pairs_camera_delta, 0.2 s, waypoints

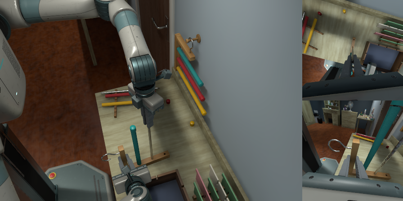R -110 237 1034, -30 -30 91, 93 -30 21, 19. L -10 80 932, 6 67 74, 64 54 -54, 9. Base. Camera 1029, -6 -67 -74

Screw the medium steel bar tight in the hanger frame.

R: position x=+0 y=+0 z=+1 rotation rx=-0.3 ry=-0.2 rz=-0.7 grip=-19 | L: position x=+0 y=+0 z=-1 rotation rx=+2.0 ry=+23.5 rz=+25.9 grip=-9 | base forward=+0 left=+0 turn_left=+0.0
